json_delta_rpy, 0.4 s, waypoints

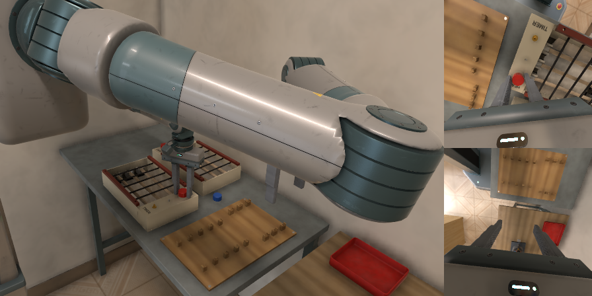R 444 -381 301, 0 0 -100, 100 0 0, 88. L 447 26 68, 0 0 -100, -50 87 0, 35. Base. Camera -103 -767 725, 60 66 -45, 76 -65 5

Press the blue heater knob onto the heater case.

{"right": {"position": {"x": -0.6, "y": -0.2, "z": -0.2}}, "left": {"position": {"x": -0.1, "y": 0.2, "z": 4.4}, "rotation": {"roll": 0.1, "pitch": 0.1, "yaw": 0.1}, "grip": 0.35}, "base": {"forward": -0.1, "left": 0.1, "turn_left": 0.0}}
